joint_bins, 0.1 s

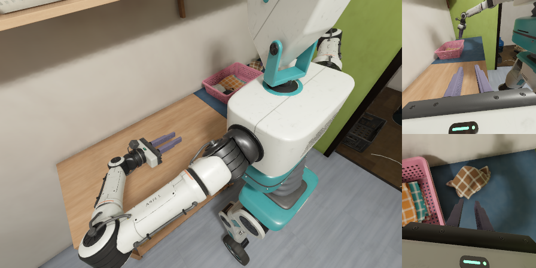R joints 95 73 -109 61 -92 52 18, 541 -678 106, 39 -24 -89, -45 -89 4, 32. L joints 39 82 -63 104 163 -60 -107, 377 208 178, 7 -97 -24, -100 -7 0, 33. Torso joints 368. Base. Camera -118 419 773, 54 -38 -75, -66 -75 -9

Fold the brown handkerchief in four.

127 127 128 126 129 127 129 63 128 128 128 128 128 128 128 66 128 128 128 128
